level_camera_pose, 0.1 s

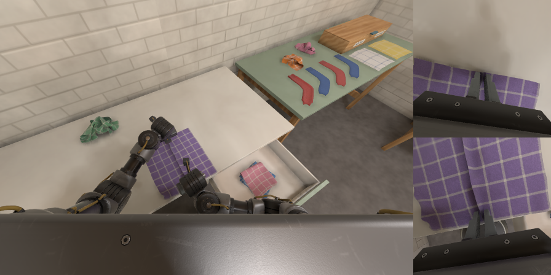R -78 711 209, -16 95 27, 86 0 51, 11. L -222 711 450, -19 93 33, 86 0 51, 11. Base. Head 0 57. Camera 1527, 0 84 54, 100 0 0
R481678302484595527586500551011 L444678363481593533586500551011 B500500500 E500500

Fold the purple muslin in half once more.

R481679302484595526586500551008 L444679363481593532586500551008
